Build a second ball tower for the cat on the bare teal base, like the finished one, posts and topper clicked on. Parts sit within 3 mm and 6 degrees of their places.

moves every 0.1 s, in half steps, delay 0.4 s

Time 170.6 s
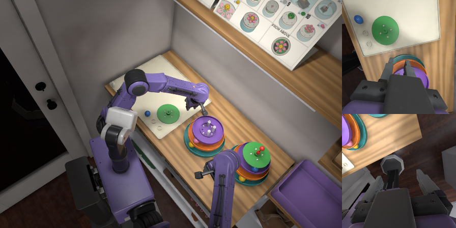C558 R560756332500600500543500410094e543728254 L544796450493597523595499532031e476708418

L385518560499490502500e465482470
L389516559499490502500e508484426
L392514561500488502500e530488414
L392512561502488501500e522494443
L388518562502488500500e514500474
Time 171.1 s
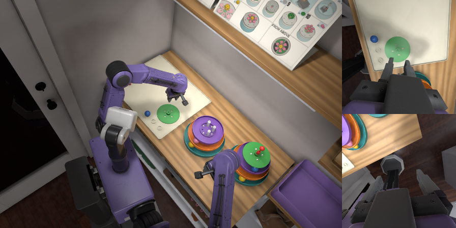C558 R560756332500600500543500410094e543727254 L516799466491597522592500540031e457702422

L382522565500490500500e515502492
L379526568500490502500e521506503
L381524568500490502500e527510516
L384524563500490502500e528512528
L386524562500490502500e521514540
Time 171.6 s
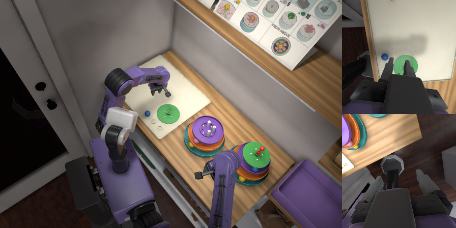C558 R560756332500600500543500410094e543727254 L491803479489597521588500548031e461700411

L384528563502490501500e502514557
L382530565500490502500
L384534565500490502500e478516576
L384536565500490502500e475522579
L388538562500492502500e468526578
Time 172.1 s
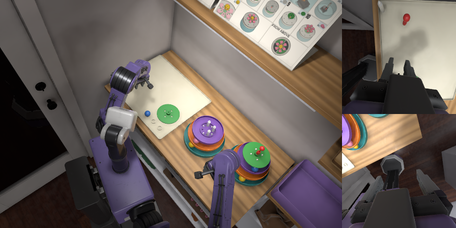C558 R560756332500600500543500410094e543727254 L468808492488597520584500554031e464702415

L392538561500492502500
L402540554500494502500
L415540548500494500500
L433540538
L454536528502498500500
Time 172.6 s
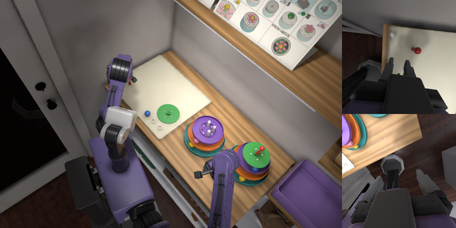C558 R560756332500600500544500410094e543727254 L443815506486597519580500560031e459706431

L473534515502498501500
L487532507
L497524503
hold
hold
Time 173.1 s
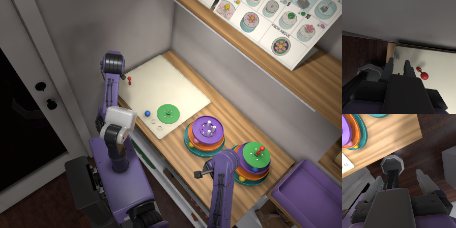C558 R560756332500600500543500410094e543727254 L427823515486597519578500562031e449712444

hold
L500516500
L500534502
L500550502
L500554502
L500548500
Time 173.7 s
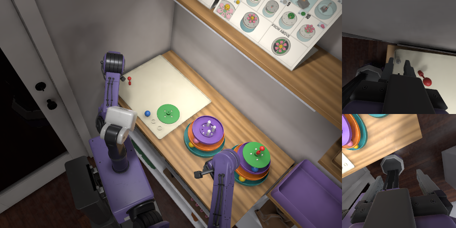C558 R560756332500600500543500410094e543727254 L426827516485597519578500563031e449715448

L500536498
L501520498
hold
hold
L500500500500500500469
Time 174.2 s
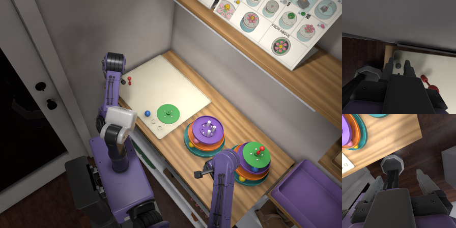C558 R560756332500600500543500410094e543727254 L426837516485597519578500563031e449719453

hold
hold
hold
hold
hold
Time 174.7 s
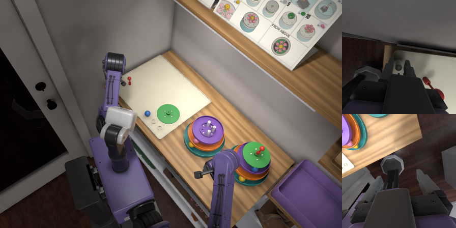C558 R560756332500600500543500410094e543727254 L426839516485597519578500563029e449721454

L500490500
L500478498
L505460497500502500500
L516448490500504500500
L543438473500512500500
L569434455500518500500
L592436441498526500500
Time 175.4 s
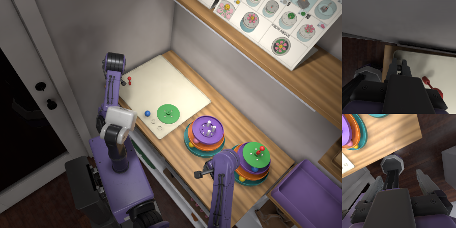C558 R560756332500600500543500410094e543727254 L426838516485597519578500563015e449720454

L605442434498528500500
L612450430498532500500
L614458428500534498500
L616462427500538498500
L617464427498538499500
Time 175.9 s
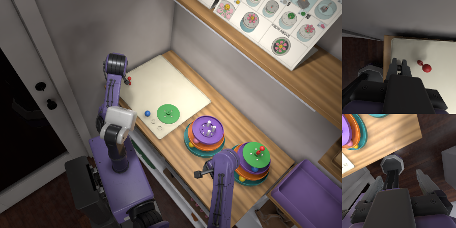C558 R560756332500600500543500410094e543727254 L436825510486597521584500555015e454711441

L617466427498540500500e505480422
L619468426498540500500e500484428
L619470426500542498500e497488433
L621472424500542498500e510492433
L621474424498544499500e521498431
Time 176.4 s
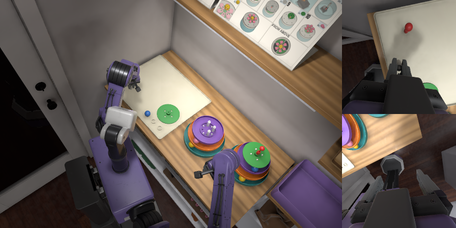C558 R560756332500600500543500410094e543727254 L461815494492597524595500531015e460703422

L621474424498544499500e531506428
L623476423498544499500e534512429
L623478423500544498500e531514434
L623480423498544499500e527514444
L623480423498544499500e520514458
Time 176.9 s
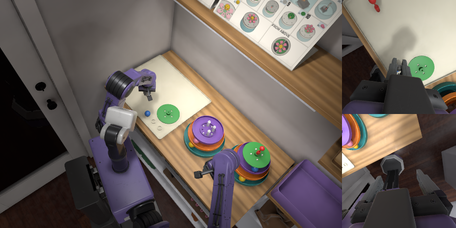C558 R560756332500600500543500410094e543727254 L487808478499597525600501501015e463700405

L623482423498542499500e511508479
L622484421498542499500e500500506
L622486421500540498500e498494532
L622486421500540498500e502494549
L624488421500538498500e512500557
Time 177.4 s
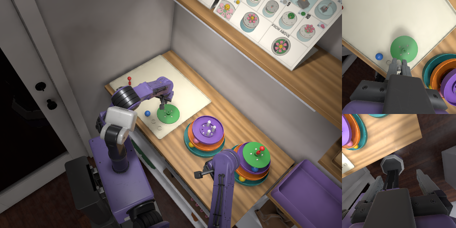C558 R560756332500600500543500410094e543727254 L513804461507597523595501469015e470703391

L624490421498536499500e526508553
L619496424498532499500e539516548
L612498430500528498500e548522533
L596504438500524498500e549526523
L580510449500518498500e545526522
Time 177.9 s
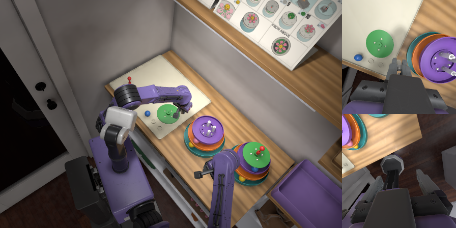C558 R560756332500600500543500410094e543727254 L539800444513597520581501442015e471703396

L558518462500512498500e536524518
L539522476500508498500
L520526489
L509526494
L501520498
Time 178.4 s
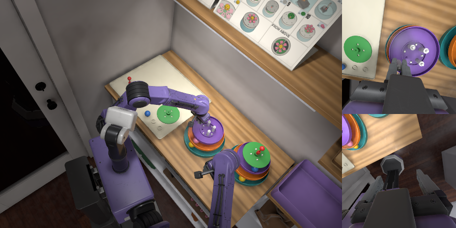C558 R560756332500600500543500410094e543727254 L562801430517597517568501427015e481708403

L500512500
hold
hold
hold
L500508500
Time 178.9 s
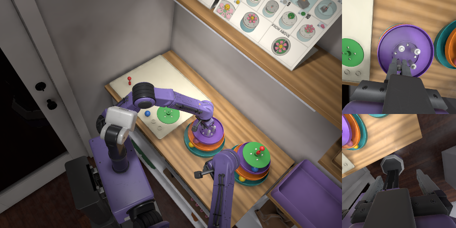C558 R560756332500600500543500410094e543728254 L567806426518597516565500424015e485712404

L500516502
L500520502
L500518502
L500518500
L500518500
L500520500
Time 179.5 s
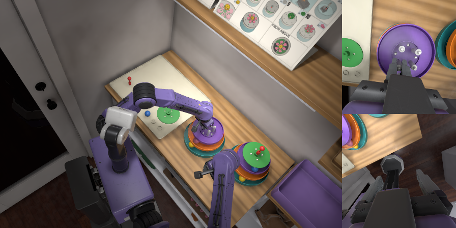C558 R560756332500600500543500410094e543728254 L567808426518597516565500424015e487712404

L498520500
L498526500
L500530500
L500530502
hold
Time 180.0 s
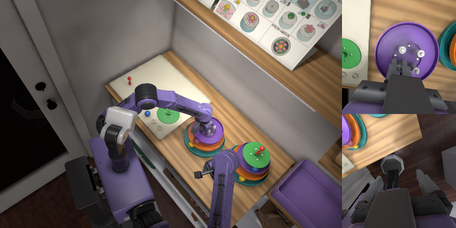C558 R560756332500600500543500410094e543728254 L568811427519597516565500424015e488713404

hold
hold
L500516502
L500502502499500502513
L500500502
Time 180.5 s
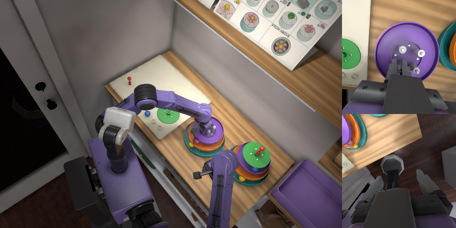C558 R559756331500600500543500410094e543728254 L567812426520597516565500424015e488714404

hold
hold
L497492497
L500476498
L500458500
L497440503
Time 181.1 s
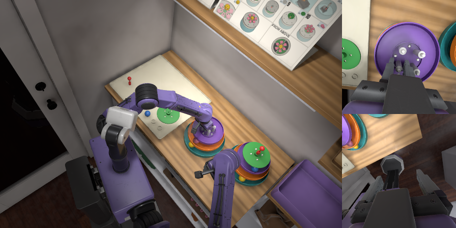C558 R560756332500600500543500410094e543728254 L568812427518597516565500424028e488713404

L489432505
L465440515499500502500
L437456528497500505500
L406478543495500505500
L387498552494500508526
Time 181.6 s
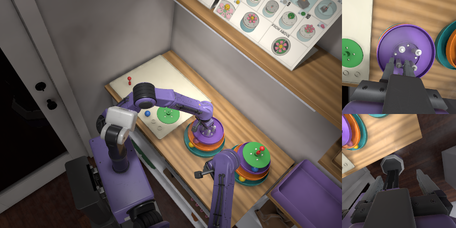C558 R560756332500600500543500410094e543728254 L567806427519597516565500424028e485711404

L376514555494500508500
L380524554494500508500
L396528545494500508500
L416526536494498508500e457492534
L427526531496498509500e451500560
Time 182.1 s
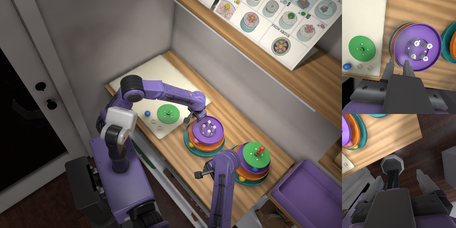C558 R560756332500600500543500410094e543728254 L553797433516598514565500424032e472704408

L431524528496500507500e423522627
L427528531496500507500e393562686
L424530534495500505500e375608714
L423534538495500505500e374656702
L425534538497500505500e379694671
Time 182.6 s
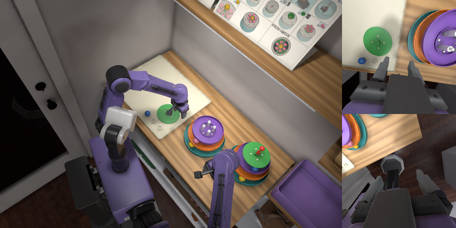C558 R560756332500600500543500410094e543727254 L531802443511599509566500425054e459701416

L426536535497498505500e390728635
L424538534498498507500
L422542534498498507500
L422546534496500507500e437762506
L422550534e449708470
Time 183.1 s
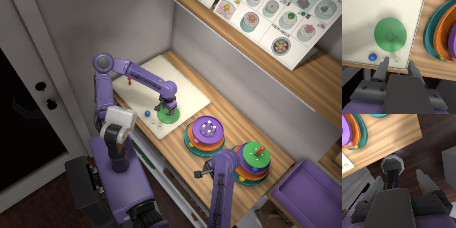C558 R559756332500600500544500410094e543728254 L514809450507600505565499424054e433725457

L420556535498500507500e440642449
L425558531498500509500e443588448
L438556524e453554454
L457550517e466538463
L478544510499502504500e481528476
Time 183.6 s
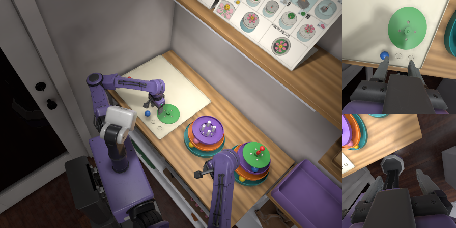C558 R560756332500600500543500410094e543727254 L499818457504600501565498424054e415782468

L491534504
hold
L500508498
hold
hold
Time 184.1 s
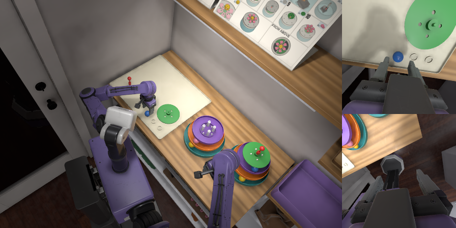C558 R560756332500600500543500410094e543727254 L486829462501600500566499425054e405797458

hold
L500512500
L500526500
L500538500
L500540500
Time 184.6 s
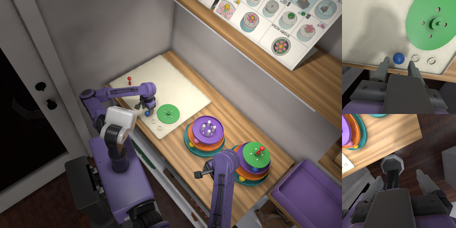C558 R560756332500600500543500410094e543727254 L486832462500600500565500424054e405798457

L500534500e500528484
L500526500
hold
L500506500
hold
